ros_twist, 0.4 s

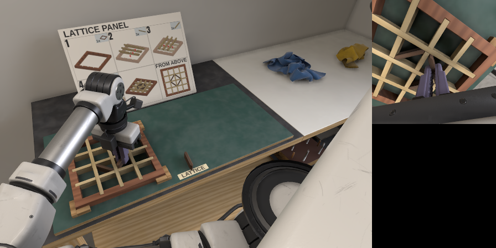R 655 1 46, 0 0 -100, -90 -43 0, 7. Camera 233 204 567, 51 -55 -67, -72 -69 2

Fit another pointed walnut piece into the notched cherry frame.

twist: {linear: {x: 0.000, y: 0.001, z: -0.035}, angular: {x: 0.00, y: 0.00, z: 0.00}}
gripper: {position: 0.000}
